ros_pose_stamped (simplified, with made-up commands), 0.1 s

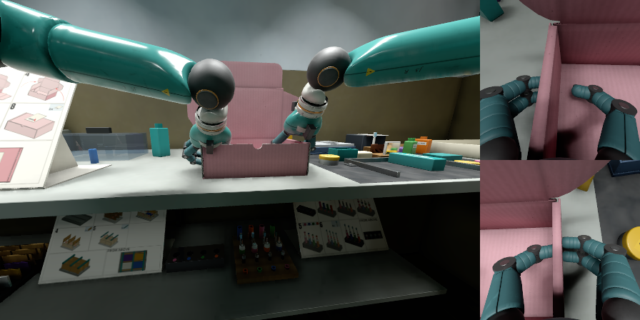R 652 -146 33, 62 8 -78, 12 -99 0, 4, tips 0 -12 128, 12 9 129, -12 9 130. L 620 82 19, 73 17 -67, 14 -99 -10, 31, tips 0 25 129, 12 -24 130, -12 -23 130. Base. Head 0 12. Camera 181 -1 113, 98 0 -20, 0 -100 0
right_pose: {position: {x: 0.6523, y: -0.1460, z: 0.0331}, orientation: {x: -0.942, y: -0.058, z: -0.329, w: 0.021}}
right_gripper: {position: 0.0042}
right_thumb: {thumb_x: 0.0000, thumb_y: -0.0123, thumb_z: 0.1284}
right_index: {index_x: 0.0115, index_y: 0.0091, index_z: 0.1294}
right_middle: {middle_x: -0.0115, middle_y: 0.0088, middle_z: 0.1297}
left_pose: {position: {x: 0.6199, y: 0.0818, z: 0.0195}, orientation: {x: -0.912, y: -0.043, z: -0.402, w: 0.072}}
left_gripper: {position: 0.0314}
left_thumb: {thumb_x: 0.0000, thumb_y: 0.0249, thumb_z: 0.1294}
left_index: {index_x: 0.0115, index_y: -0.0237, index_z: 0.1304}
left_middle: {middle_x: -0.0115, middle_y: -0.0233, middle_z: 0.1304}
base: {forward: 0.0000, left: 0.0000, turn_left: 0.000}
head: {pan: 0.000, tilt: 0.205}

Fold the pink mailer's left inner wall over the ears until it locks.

right_pose: {position: {x: 0.6536, y: -0.1484, z: 0.0275}, orientation: {x: -0.943, y: -0.057, z: -0.326, w: 0.019}}
right_gripper: {position: 0.0000}
right_thumb: {thumb_x: 0.0000, thumb_y: 0.0005, thumb_z: 0.1213}
right_index: {index_x: 0.0115, index_y: -0.0024, index_z: 0.1223}
right_middle: {middle_x: -0.0115, middle_y: -0.0022, middle_z: 0.1231}
left_pose: {position: {x: 0.6212, y: 0.0881, z: 0.0098}, orientation: {x: -0.903, y: -0.038, z: -0.422, w: 0.070}}
left_thumb: {thumb_x: 0.0000, thumb_y: 0.0248, thumb_z: 0.1294}
left_index: {index_x: 0.0115, index_y: -0.0240, index_z: 0.1304}
left_middle: {middle_x: -0.0115, middle_y: -0.0234, middle_z: 0.1305}
head: {pan: 0.003, tilt: 0.205}
